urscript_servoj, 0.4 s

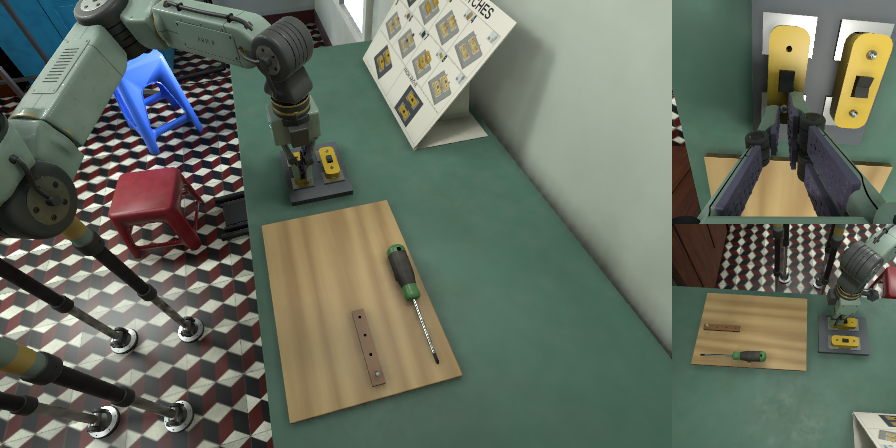R joints -80 102 80 117 -104 -93 40, 625 146 55, 1 0 -100, 98 20 1, 7. Torso joints 546. Camera 651 -358 552, 5 58 -81, 99 -11 -2
servoj([-1.3985, 1.7717, 1.4015, 2.0417, -1.8199, -1.6228, 0.7022])
rq_move(240)
set_torso([0.546])

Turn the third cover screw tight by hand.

servoj([-1.3997, 1.6909, 1.3543, 2.0608, -1.7720, -1.6979, 1.5380])
rq_move(254)
set_torso([0.548])
